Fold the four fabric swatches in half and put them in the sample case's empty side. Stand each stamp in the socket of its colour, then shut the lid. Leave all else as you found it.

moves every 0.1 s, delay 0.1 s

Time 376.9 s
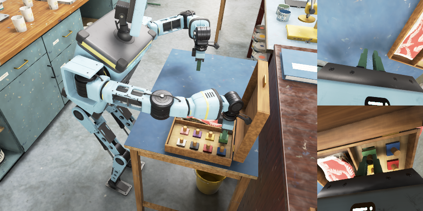C543 R579740447500600500473500404016e503681438 L557714550500600501485501401016e545672625

hold
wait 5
R500500501500501500500
R500500502
hold
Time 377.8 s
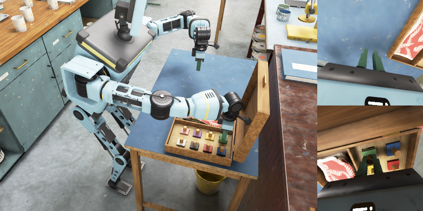C543 R579740447500600500472500404016e503681438 L557714550500600501485501401016e545672625

R500501501
R500503501
R500503501
R500503500
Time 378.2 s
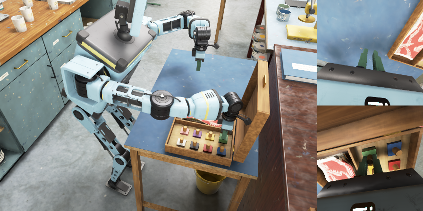C543 R579741448500600500472500404016e503681439 L557714550500600501485501401016e545672625

R500503500
R500503500
R500503500
R500503500
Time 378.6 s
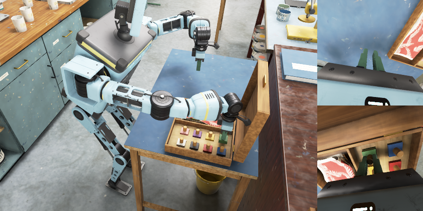C543 R579742448500600500472500404016e503682439 L557714550500600501485501401016e545672625

R500503500
R500503499
R500503500
R500503500
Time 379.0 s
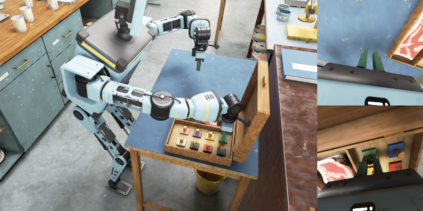C543 R579744448500600500472500404016e503683439 L557714550500600501485501401016e545672625

R500503500
R500503500
R500503500
hold
R500500500
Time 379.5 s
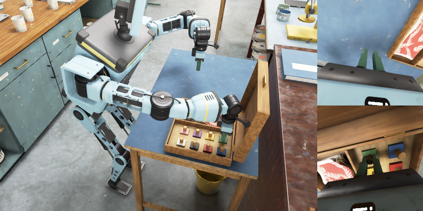C543 R579744448500600500472500404016e503683439 L557714550500600501485501401016e545672625

hold
hold
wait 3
R499500500500501500518
hold
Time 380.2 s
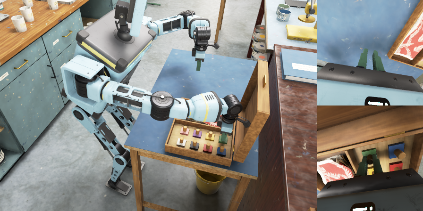C543 R579744448500600500471500404016e503683439 L557714550500600501485501401016e545672625

hold
R500500500
R500498500
R500492500
